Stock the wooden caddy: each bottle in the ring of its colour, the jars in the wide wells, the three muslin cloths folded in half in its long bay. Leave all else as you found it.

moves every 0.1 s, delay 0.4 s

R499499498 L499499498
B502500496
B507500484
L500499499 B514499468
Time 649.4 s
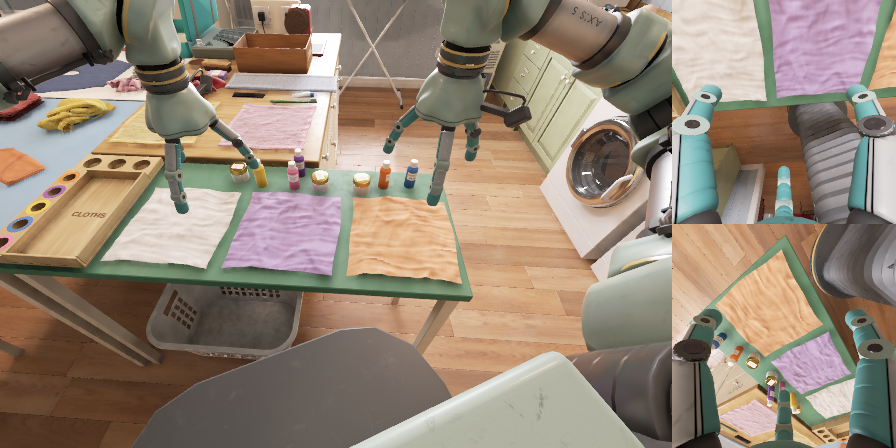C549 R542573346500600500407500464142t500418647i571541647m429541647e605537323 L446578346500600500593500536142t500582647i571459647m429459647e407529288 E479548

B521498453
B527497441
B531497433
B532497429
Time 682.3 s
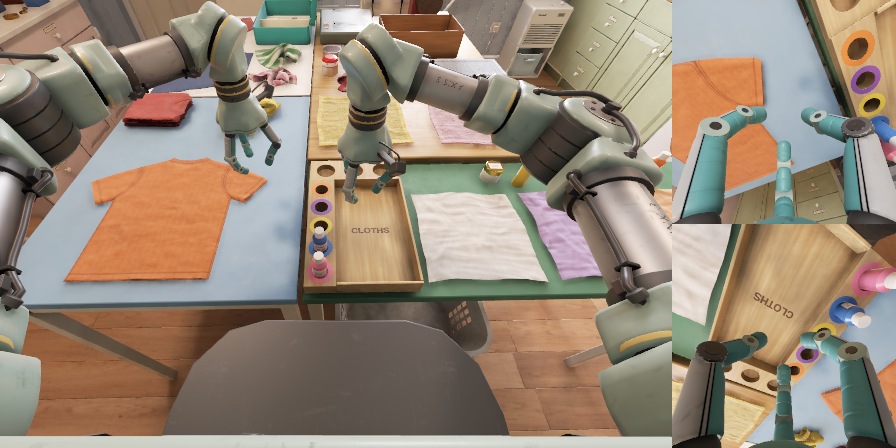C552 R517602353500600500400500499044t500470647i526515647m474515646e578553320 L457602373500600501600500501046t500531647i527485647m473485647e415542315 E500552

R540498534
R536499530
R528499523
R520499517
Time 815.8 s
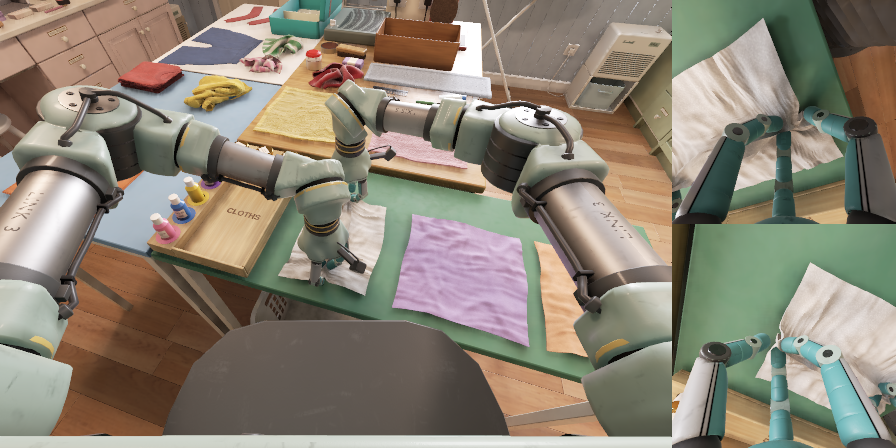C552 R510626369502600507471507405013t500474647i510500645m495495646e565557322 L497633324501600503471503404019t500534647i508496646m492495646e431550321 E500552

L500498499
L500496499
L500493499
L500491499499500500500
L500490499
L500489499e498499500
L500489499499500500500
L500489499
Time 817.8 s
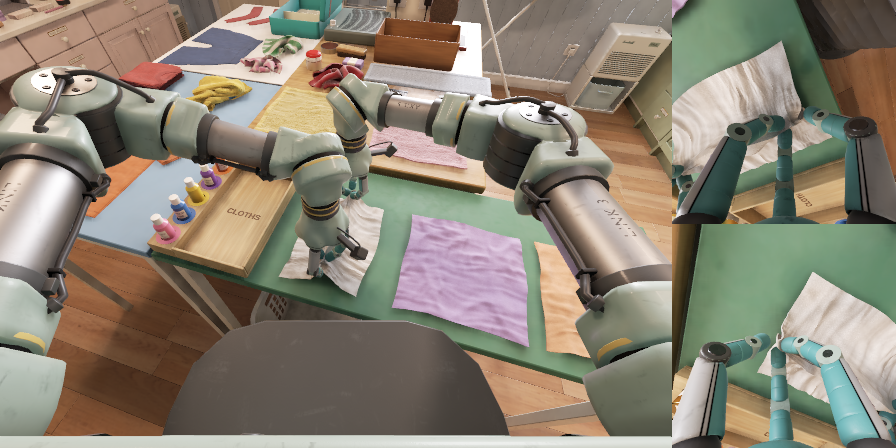C552 R510623369501600506471506405013t500474647i510500645m495495646e565555322 L497623324500600500471500404018t500534647i508497646m492497646e429545320 E500552

R501491499 L500492498
hold
R500496499
R500497499
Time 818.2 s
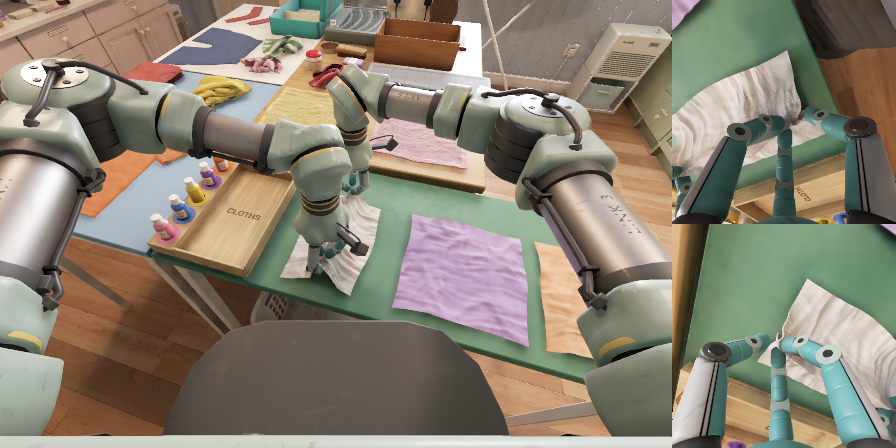C552 R510620369501600504471504404013t500474647i510500645m495495646e565553323 L497620324500600500471500404018t500534647i508497646m492497646e429543320 E500552

L500498499
hold
hold
R500496498 L500496499
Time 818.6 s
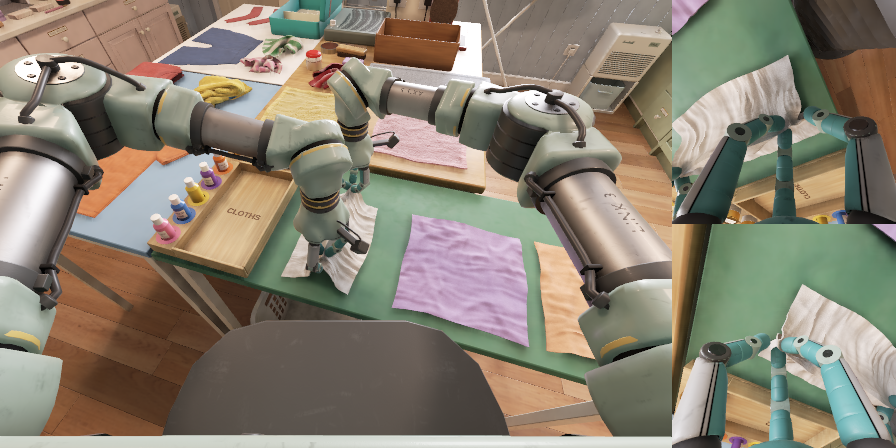C552 R510618369500600503471503404013t500474647i510500645m495495646e565552323 L497618324500600500471500404018t500534647i508497646m492497646e429541320 E500552

R500492499 L500493499
R500487499 L500487498
R501482499 L500483498
R501480499 L500480498
R501478499 L500479498
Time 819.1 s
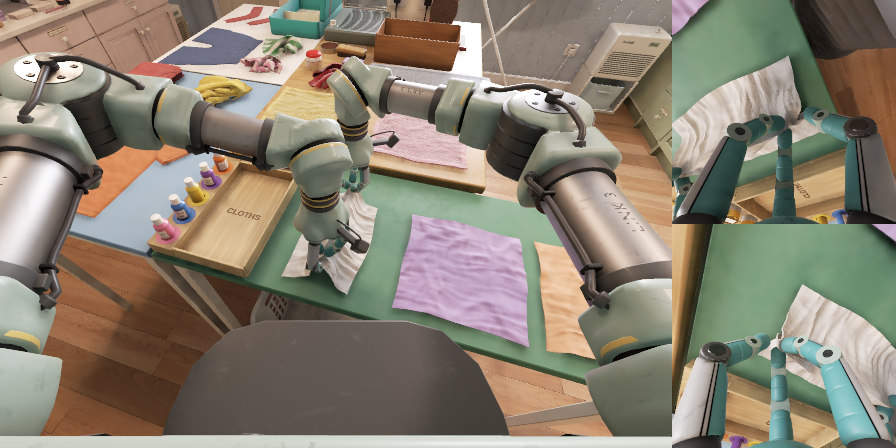C552 R510618369500600503471503404013t500474647i510500645m495495646e565552323 L497618324500600500471500404018t500534647i508497646m492497646e429541320 E500552

R500478499 L500478498
R500478499 L499478498
R500478499 L499478498
R500478499 L499478498
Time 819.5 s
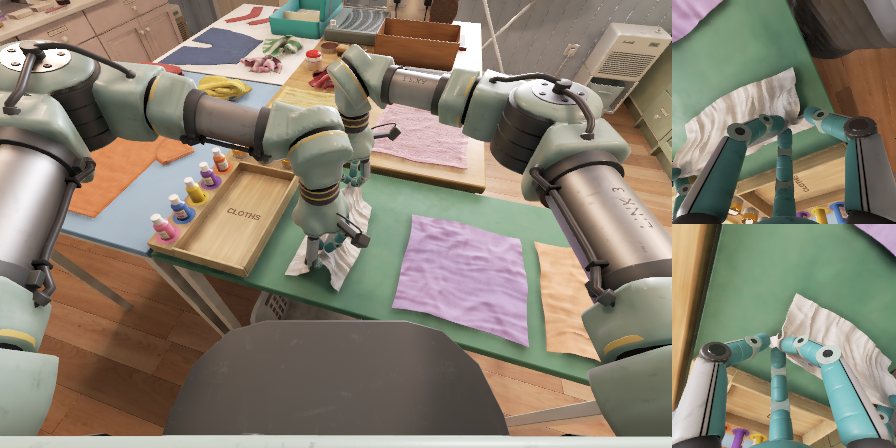C552 R510613369500600503471503404013t500474647i510500645m495495646e565549323 L497613323500600500471500404018t500534647i508497646m492497646e429538320 E500552

R501478499 L500478498
R501478499 L500478498
R501478499 L500478498
R501478499 L500479498
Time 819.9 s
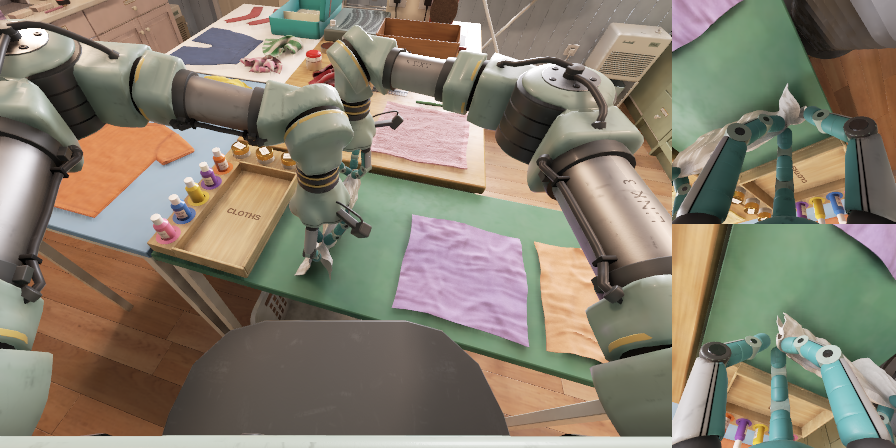C552 R510606369500600503471503404013t500474647i510500645m495495646e565545323 L497606323500600500471500404018t500534647i508497646m492497646e428534319 E500552

R500480499 L500480498
R500481499 L500482498
R500485499 L500485498
R500489499 L500489498
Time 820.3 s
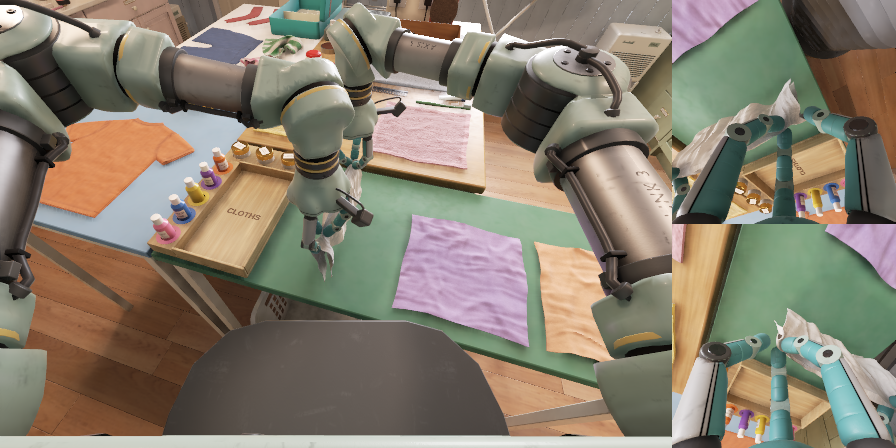C552 R511600369500600503471503404013t500474647i510500645m495495646e565540322 L497600323500600500471500404018t500534647i508497646m492496646e428529318 E500552

L500493498
hold
R501498499
hold
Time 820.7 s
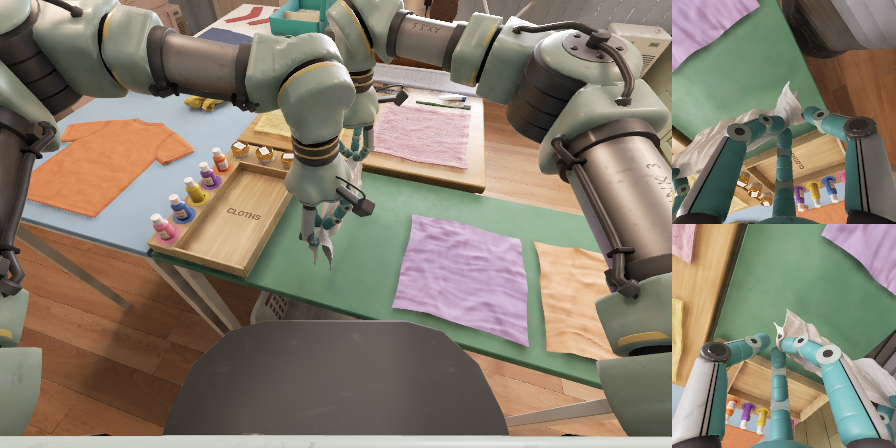C552 R511595369500600503471503404013t500474647i510500645m495495646e565536322 L497595323500600500471500404018t500534647i508497646m492496646e427525317 E500552

hold
hold
hold
B500501500
